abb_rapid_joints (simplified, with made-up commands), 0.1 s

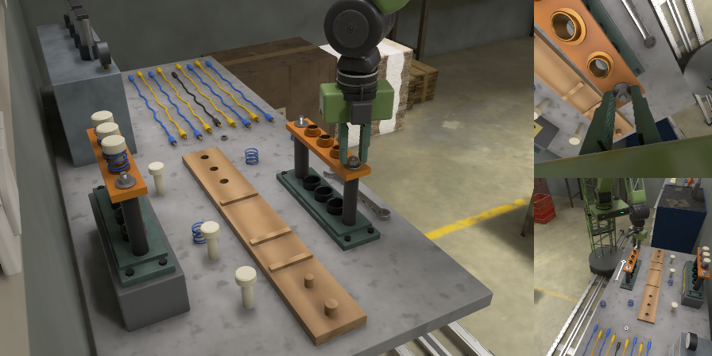R joints 6 37 109 0 34 -120, 803 -74 153, 0 0 -100, -91 -41 0, 23. Torso joints 688. Base. Camera 660 679 600, 32 -79 -53, -94 -35 -4
MoveAbsJ [5.7,37.1,109.1,-0.1,34.0,-119.7], v10, fine, tool0;
g_MoveTo 23.0;
Set_torso [687.9];
Set_base [0.0,0.0,0.0];

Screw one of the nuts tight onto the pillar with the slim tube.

MoveAbsJ [5.7,37.1,109.2,0.2,33.9,-135.2], v20, fine, tool0;
g_MoveTo 0.0;
Set_base [-0.1,0.0,0.0];
